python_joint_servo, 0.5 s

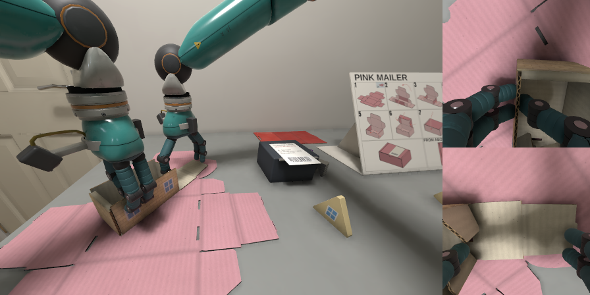R joints 101 63 -107 99 -83 59 -50, 479 -236 839, 0 0 -100, 22 -98 0, 99, tips 0 -58 145, 12 58 146, -12 57 147. L joints 96 17 -80 81 -96 82 97, 418 -95 858, 0 0 -100, 97 23 0, 0, tips 0 8 144, 12 -6 145, -12 -6 145. Torso joints 467. Base. Head -45 25. Camera 172 -65 1049, 64 -64 -42, -71 -71 0
right.servo_j([1.754, 1.093, -1.863, 1.722, -1.451, 1.022, -0.866])
right.gripper.move(0.099)
right.move_thumb(0.000, -0.058, 0.145)
right.move_index(0.012, 0.058, 0.146)
right.move_middle(-0.012, 0.057, 0.147)
left.servo_j([1.672, 0.293, -1.401, 1.422, -1.669, 1.429, 1.700])
left.gripper.move(0.000)
left.move_thumb(0.000, 0.008, 0.144)
left.move_index(0.012, -0.006, 0.145)
left.move_middle(-0.012, -0.006, 0.145)
torso.move(0.467)
base.move(0.000, 0.000, 0.000)
head.move(-0.785, 0.437)

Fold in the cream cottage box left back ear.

right.servo_j([1.766, 1.084, -1.871, 1.731, -1.451, 1.019, -0.848])
right.gripper.move(0.100)
right.move_thumb(0.000, -0.060, 0.145)
right.move_index(0.012, 0.058, 0.147)
right.move_middle(-0.012, 0.058, 0.147)
left.servo_j([1.661, 0.286, -1.413, 1.413, -1.679, 1.420, 1.698])
left.move_thumb(0.000, -0.012, 0.133)
left.move_index(0.012, 0.009, 0.138)
left.move_middle(-0.012, 0.008, 0.139)
